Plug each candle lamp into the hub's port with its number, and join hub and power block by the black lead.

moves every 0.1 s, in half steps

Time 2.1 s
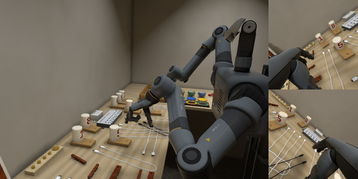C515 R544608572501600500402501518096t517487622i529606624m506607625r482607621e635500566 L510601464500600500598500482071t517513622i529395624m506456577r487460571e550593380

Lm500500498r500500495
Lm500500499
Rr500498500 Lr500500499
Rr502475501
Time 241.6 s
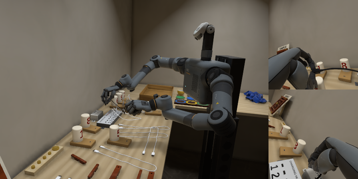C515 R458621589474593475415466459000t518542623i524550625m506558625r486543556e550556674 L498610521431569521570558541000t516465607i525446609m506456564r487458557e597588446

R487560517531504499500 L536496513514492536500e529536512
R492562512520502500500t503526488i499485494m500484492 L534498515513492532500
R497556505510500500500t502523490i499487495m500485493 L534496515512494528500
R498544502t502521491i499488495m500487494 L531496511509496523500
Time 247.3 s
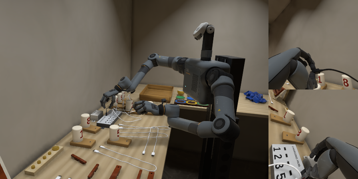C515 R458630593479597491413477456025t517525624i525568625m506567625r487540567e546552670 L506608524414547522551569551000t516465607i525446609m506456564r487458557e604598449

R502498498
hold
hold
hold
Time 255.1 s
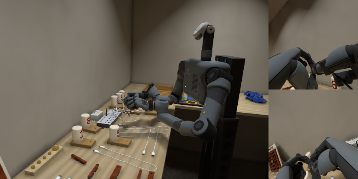C515 R497605548466529411406490533000t516539623i524548624m506558625r486543556e591624647 L493608542414546522551569551002t516468608i525444610m506455563r486457556e587608465

Lt501505500i501495499m500500501r500500501
Lt501506500i501491499m500501505r500501505
Lt501504500i501491499m500502507r500503506
Lt501500500i501496500m500501508r500502507
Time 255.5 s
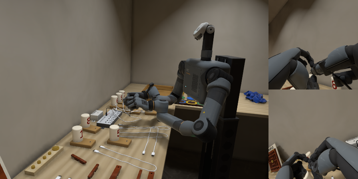C515 R497605548466529411406490532000t516539623i524548624m506558625r486543556e591624647 L493608542414546522551569551011t517473608i526435609m506457569r487459561e587608465

Li500501500m500500506r500501505
L507498494t500498500i500502500m500499504r500500504
L518494488t500499500
L525490484m500500502
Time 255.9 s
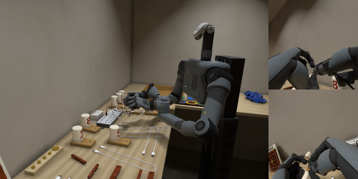C515 R497605548466529411406490533000t516539623i524548624m506558625r486543556e591624647 L495608541414546522551569551008t517471608i525436609m506456574r487460566e589607464

L529488481m500500501r500500501
L521492485
hold
hold
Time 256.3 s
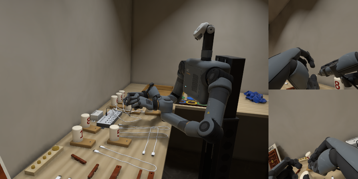C515 R497605548466529411406490532000t516539623i524548624m506558625r486543556e590624647 L499606538414546522551569551008t517471608i525436609m506456575r487460567e592606461

hold
R479504517508498500500 L503500495
R458508534516494500500e448464553 L508500488
R443510548527490502500e426440574 L509502484
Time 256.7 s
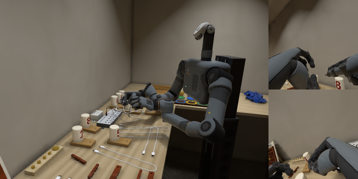C515 R491607553469537412405487528000t516539623i524548624m506558625r486543556e585621652 L500606536414546522551569551008t517471608i525436609m506456575r487460567e593606460

R435510556535488502500e417418580 L509504484
R429510559542486503500e413396579 L510504481
R429508557548484502500t503524490e413382569 L512504479
R431508556552482503500t503522491e420374555 L511504477
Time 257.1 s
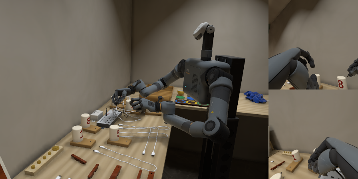C515 R477610565478563425403479511000t516539623i524548624m506558625r486543556e567600668 L502607532414546522551569551008t517471608i525436609m506456575r487460567e597604456

R432508554552482503500t504525489i499488494m500486493 L511502477
R432508554552482503500t503524490i499489495m500486494 L511502477
R434508554552482503500t503525489i499488494m500486493 L512504479
R434510552552482503500t504528487i499487494m500484492 L510504481e511484485
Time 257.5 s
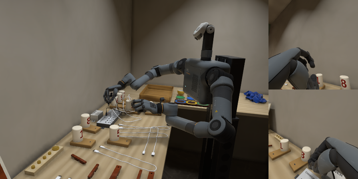C515 R463613577485586452403477488000t516539623i524548624m506558625r486543556e554576673 L504608528414546522551569551008t517471608i525436609m506456575r487460567e601601452

R434510552552482503500t505530485i499485493m500483491 L508502482
R432510552552482503500 L509502484
R434514552550484503500 L507502486
R435522549544484503500t505530486 L504500491
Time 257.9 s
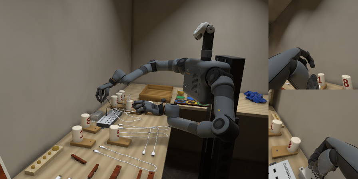C515 R448617589488598484407483468000t516539623i524548624m506558625r486543556e544564667 L506608524414546522551569551008t517471608i525436609m506456575r487460567e603598450

R441530546537486502500
R454542535527490502500
R472554523519494502500 L500500502
R488552511
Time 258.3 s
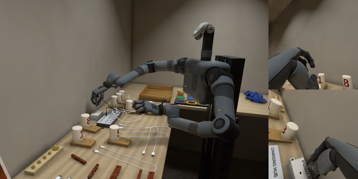C515 R440627596488599501410490459000t516539623i524548624m506558625r486543556e539565661 L506608524414546522551569551008t517471608i525436609m506456575r487460567e604598449

R497542503t504524490i499489495m500486493
R500524500t503522491m500487494
R502510500i499490495
hold
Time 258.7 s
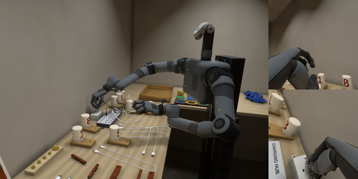C515 R440632597488599502409489459000t516539623i524548624m506558625r486543556e538568660 L506608524414546522551569551008t517471608i525436609m506456575r487460567e604598449

hold
R504504501
R510510500
R512512499 L500500500
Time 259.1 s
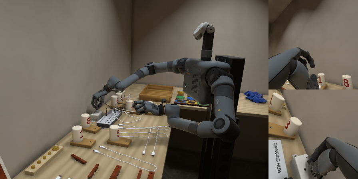C515 R441633596487599501409489459000t516539623i524548624m506558625r486543556e539569660 L506608524414546522551569551008t517471608i525436609m506456575r487460567e604598449

R510512500502502500500
R506512499
R502512498500500500500
R500512500
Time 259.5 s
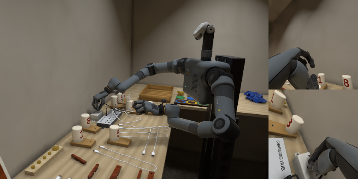C515 R442636596487599502409489460000t516539623i524548624m506558625r486543556e539570660 L506608524414546522551569551008t517471608i525436609m506456575r487460567e604598449

R502512502
R502512502
R502512502
Rt504525489i499488495m500485493
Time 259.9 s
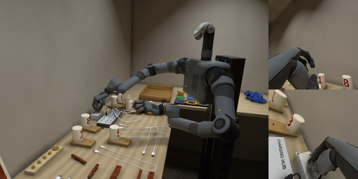C515 R442637596487599502409489459000t516539623i524548624m506558625r486543556e540571660 L506608524414546522551569551008t517471608i525436609m506456575r487460567e604598449

R500510502t504528487i499486494m500484492
Rt505530485i499485493m500483491
hold
R500510502t506532484i499485492m500482491
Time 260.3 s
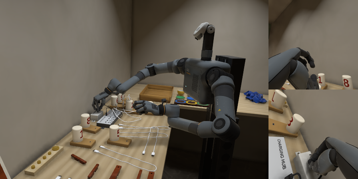C515 R442637597487599502409489459000t516539623i523547624m506558625r486543556e540571660 L506608524414546522551569551008t517471608i525436609m506456575r487460567e604598449

R500516502t506532484i499484492
R502522502e500504498
R503526503e500502498
R501528506
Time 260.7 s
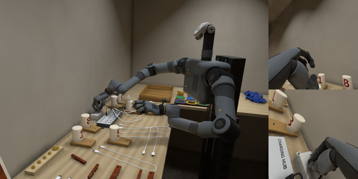C515 R442638596486599502409488459000t516540623i524547624m506558625r486543556e540571660 L507608524414546522550569551008t517471608i525436609m506456575r487460567e604598449

R501528506
R501528506
hold
hold
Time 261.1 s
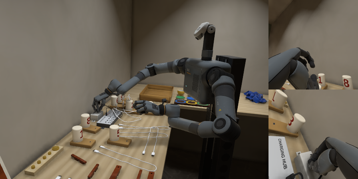C515 R442638596486599502410488459000t516540623i524548624m506559625r486543556e540572660 L507608524414546522550569551008t517471608i525436609m506456575r487460567e604597449

R500534508t508541475i498478488m500476486
R500542510t508543472i498477487m500475485
R501548512i498476487
R500544510t509543472m500474485
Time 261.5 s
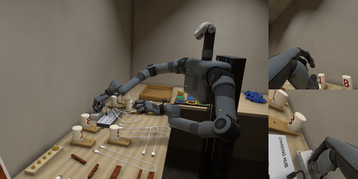C515 R442640597485599502410487459000t515541622i523547624m506559625r486543556e540573660 L507608524414546522550570551008t517471608i525436609m506456575r487460567e604597449

hold
hold
R498542511
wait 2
R498540509
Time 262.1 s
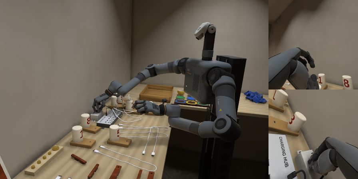C515 R442640597485599502410487459000t515541622i523547624m506559625r486543556e540573660 L507608524414546522550570551008t517471608i525436609m506456575r487460567e604598449

R495536507
R497516505
R498498500t509542474m500474486
R498494500t506531484i499486493m500481490r500499502
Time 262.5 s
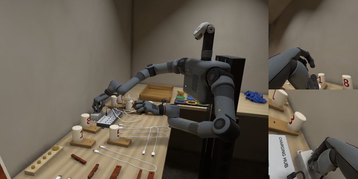C515 R442640596487599502409489460000t515541623i523546624m506559626r486543556e540572660 L506608524414546522551569551008t517471608i525436609m506456575r487460567e604598449

Rt503508496i500504499m500494496r500499505
Rt502491501i501516501m500504499r500498509
Rt501488501i501516501m500505499r500499508
Rt500486501i501512501m500505499
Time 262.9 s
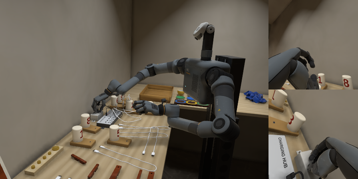C515 R442639597487599502409489460013t517532623i525562625m506563624r487541565e540572660 L506608524414546522551569551008t517471608i525436609m506456575r487460567e604597449

Rt500493501r500500502
Rt500498500m500501500
R500498500t500501500
R500486500
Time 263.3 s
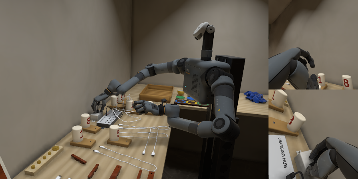C515 R442639597488599502409489460020t517528624i525564625m506565624r487540566e540572660 L506608524414546522551569551008t517471608i525436609m506456575r487460567e604597449

R500468500t500498500i500503500m500502500
R500446498
R502434498
R502454500
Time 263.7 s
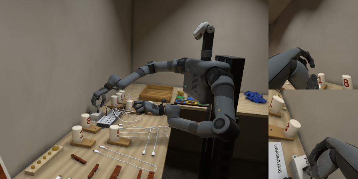C515 R442627596487599502409489459024t517526624i525567625m506567624r487540566e540567662 L506608524414546522551569551008t517471608i525436609m506456575r487460567e604597449

R502484500
R500500500
hold
hold
hold
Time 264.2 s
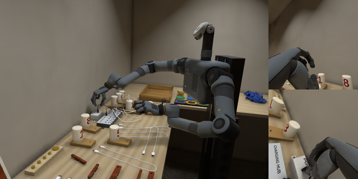C515 R442627597488599502409489459024t517526624i525567625m506567624r487540566e540566662 L506608524414546522551569551008t517471608i525436609m506456575r487460567e604597449

hold
hold
hold
R502484500t500495500i500505500m500505500 L489508517490502490500t500502500i500498500
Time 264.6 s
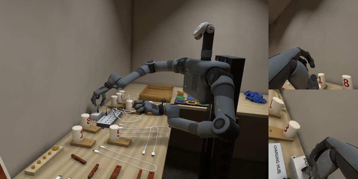C515 R442627596488599502409490459025t517526624i525567625m506567624r487540566e540566662 L506609525415547522551569551008t517471608i525436609m506456575r487460567e604597449

R502468500 L479516533479504478500
R502456502496500501500 L474518541471508472500t500502500i500498500
R507454503492500500500t500499500e510472516 L473520543466510467500e441500519
R515454505486498501500 L473518545461510462500e428494524
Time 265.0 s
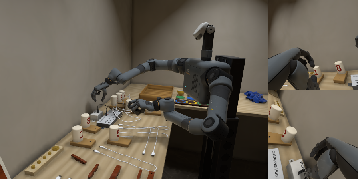C515 R443617596487599498409487460034t517521624i526572625m506572624r487540566e541562664 L500614533429569513569565532011t517473607i526434609m506456575r487460567e594599454

R524462507480498502500 L473518545458510460500e421492532
R531468510476498503500 L475518543456512459500
R535470509472496502500 L474518541456514459500
R537474508468496503500 L476518538461520462500
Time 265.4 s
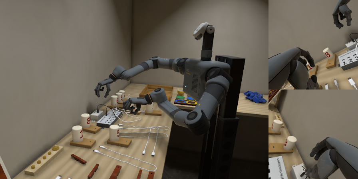C515 R450610598485597479411478461034t517522624i526572625m506572624r487540566e548558672 L495618542453588493588547506011t517473608i526434609m506456575r487460567e577597462

R539476510466496503500 L477518536465526465500
R541476509464496504500 L477518534472536467500
R541476509462496504500 L479518533477544468500e461454507
R541480509462496504500 L478516531479548470500
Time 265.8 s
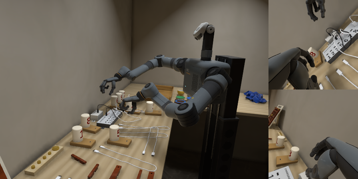C515 R458604599482587453412465467034t517522624i526572625m506572624r487540566e559555680 L491622549472595484593522472011t517473608i526434609m506456575r487460567e566589467

R539480508462494504500 L478518531479548470500
R539482508462494502500 L477520534481548469500
R539482508462496502500 L477518536484550473500
R541484507462496504500 L479518533490554484500
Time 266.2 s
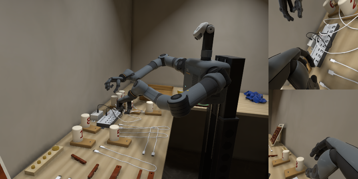C515 R467600600482569430414454476034t517522624i526572625m506572624r487540566e568553684 L486627556485596478579498438011t517473607i526434609m506456575r487460567e557580472

R542482505464496504500e534502515 L483520533500556492500
R542478505466496503500e529496510 L480522531506558499500
R540480505468496503500 L480524531510560500500e488486509
R538482504472496504500 L479526533510558500500
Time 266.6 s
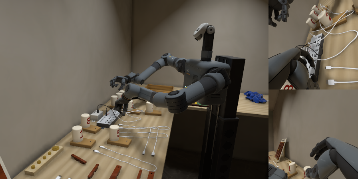C515 R474595601482552416416447486034t517522624i526572625m506572624r487540566e574552687 L483631563481597487550498413011t517473608i526434609m506456575r487460567e554577474

R536482506476496503500 L475526534509554502500
R536486504480496500500 L479532533509548502500
R530484504484498502500 L482532529506540501500
R518490500 L488540519504526501500
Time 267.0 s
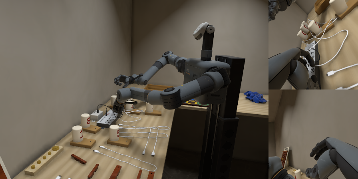C515 R482591602482537409418444493034t517522624i526572625m506572624r487540566e577548687 L477638571478597501514504401011t517473608i526434609m506456575r487460567e550576482

L494546510502514502500
L499532504502506500500
hold
R500498500498500500500
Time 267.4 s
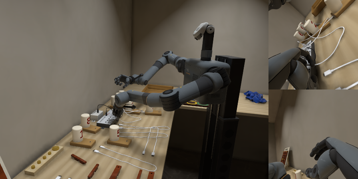C515 R482590602482537409418444493034t517522624i526572625m506572624r487540566e578548687 L477644572478597503510505401011t517473608i526434609m506456575r487460567e550579486

L502500498
hold
R500500500
hold
L504508499
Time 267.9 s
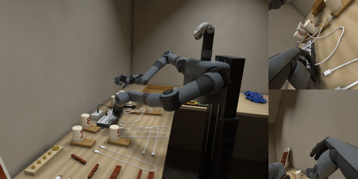C515 R482590602482536409418444493034t517522624i526572625m506572624r487540566e578548687 L477644572478597503510505401011t517473608i526434609m506456575r487460567e550579486

L510522500
L514534499
L514534499
L510532498
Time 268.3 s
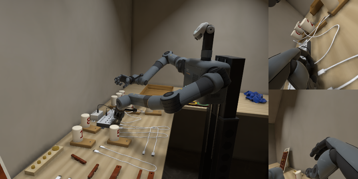C515 R482590602482536409418444493034t517522624i526572625m506572624r487540566e578548687 L479650572478597503510505401011t517473608i526434609m506456575r487460567e551582485

L506526499
L502516500
hold
hold
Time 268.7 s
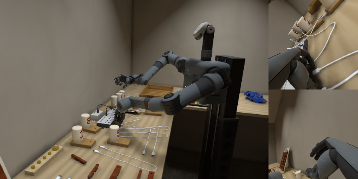C515 R482590602482536409418444493034t517522624i526572625m506572624r487540566e578548687 L480653572478597503510505401011t517473607i526434609m506456575r487460567e552584486

hold
hold
L500500500
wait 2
L500502500
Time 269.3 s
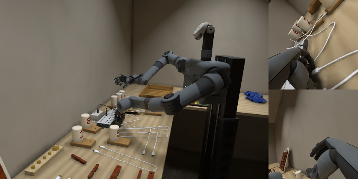C515 R482590602482536409418444493034t517522624i526572625m506572624r487540566e578548687 L480654571478597503510505401011t517473607i526434609m506456575r487460567e552584486

L500504500
hold
Lt500495500i499505500
L500504500
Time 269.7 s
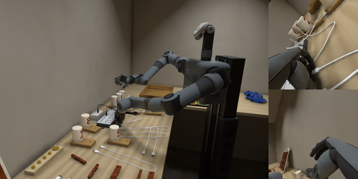C515 R482590602482536409418444493034t517522624i526572625m506572624r487540566e578548687 L480654571478597503510505401010t517472607i526435609m506456575r487460567e552584486

hold
Li499505500
hold
L500504498t500499500i499504500
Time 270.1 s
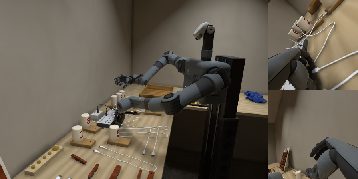C515 R482590602482536409418444493034t517522624i526572625m506572624r487540566e578548687 L480654572478597503510505401003t517468607i525442608m506456575r487460567e552584486

Lt500498500i499504500
Lt500497500i499504500
Lt501499499i500502499
L500506498t501494498i499506497m500500497r500500498
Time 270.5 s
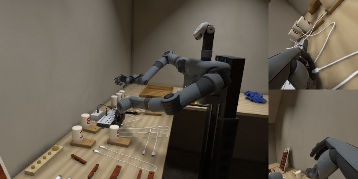C515 R483590602482536409418444493034t517522624i526572625m506572624r487540566e578548687 L480654572478597503510505401001t517467607i525443609m506456575r487460567e552584486

Lt502490496i499510495r500500497
Lt501489496i499510495m500500497
Lt502490496m500500497r500500497
L499504496t502489495m500500497r500500497
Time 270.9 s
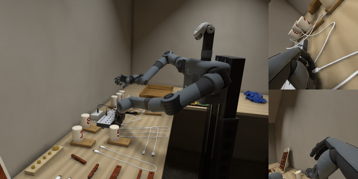C515 R483590602482536409418444493034t517522624i526572625m506572624r487540566e578548687 L480654572478597503510506401000t517467607i525444609m506456570r487460563e552584486

Lm500500497r500500497
Li499511494m500500497r500500497
hold
Lm500500497r500499497
hold
